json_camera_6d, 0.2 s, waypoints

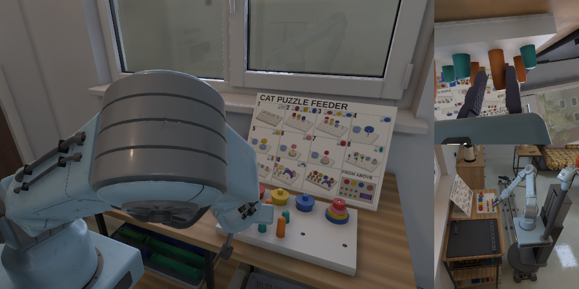R 60 177 701, 14 33 93, -98 -5 17, 30. Base. Camera 532, -3 -90 -44
{"arm": {"position": [0.060, 0.177, 0.701], "rotation": [-0.107, 0.943, -0.314, -0.984, -0.054, 0.171], "gripper": 0.030}, "base": [0.000, 0.000, 0.000]}

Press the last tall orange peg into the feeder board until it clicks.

{"arm": {"position": [0.058, 0.167, 0.697], "rotation": [-0.109, 0.942, -0.317, -0.983, -0.055, 0.175], "gripper": 0.030}, "base": [0.000, 0.000, 0.000]}
